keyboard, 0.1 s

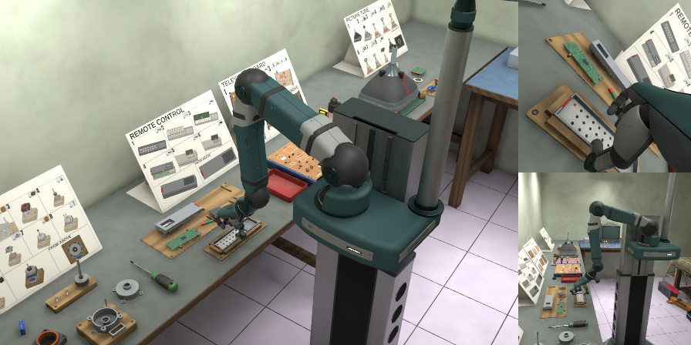R -85 1346 1586, 6 100 7, -77 0 64, 31, tips 17 15 107, 16 77 107, 6 45 64. Base. Camera 1369, 0 57 82, 100 -1 0

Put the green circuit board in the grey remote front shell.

> a10 r6 w8 x1 index 0 1 1 middle 0 0 3
